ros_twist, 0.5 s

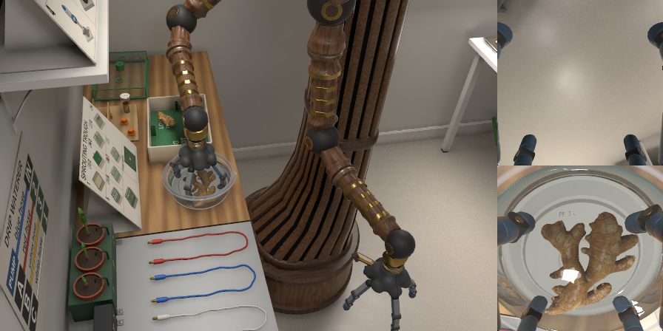R 450 155 819, 0 0 -100, -86 51 0, 138, tips 0 -79 179, 79 0 179, 0 79 179, -79 0 179. L -43 680 715, 0 0 -100, 0 -100 0, 195, tips 0 110 179, 110 0 179, 0 -110 179, -110 0 179. Base. Camera 586 1460 2138, -17 -71 -69, -98 21 2

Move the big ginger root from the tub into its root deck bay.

right_twist: {linear: {x: 0.001, y: 0.000, z: -0.025}, angular: {x: 0.00, y: 0.00, z: 0.00}}
right_gripper: {position: 0.139}
right_thumb: {thumb_x: 0.000, thumb_y: 0.000, thumb_z: 0.000}
right_index: {index_x: 0.000, index_y: 0.000, index_z: 0.000}
right_middle: {middle_x: 0.000, middle_y: 0.000, middle_z: 0.000}
right_ring: {ring_x: 0.000, ring_y: 0.000, ring_z: 0.000}
left_twist: {linear: {x: 0.000, y: 0.000, z: 0.000}, angular: {x: 0.00, y: 0.00, z: 0.00}}
left_gripper: {position: 0.195}
left_thumb: {thumb_x: 0.000, thumb_y: 0.000, thumb_z: 0.000}
left_index: {index_x: 0.000, index_y: 0.000, index_z: 0.000}
left_middle: {middle_x: 0.000, middle_y: 0.000, middle_z: 0.000}
left_ring: {ring_x: 0.000, ring_y: 0.000, ring_z: 0.000}
cmd_vel: {linear: {x: 0.000, y: 0.000}, angular: {z: 0.000}}
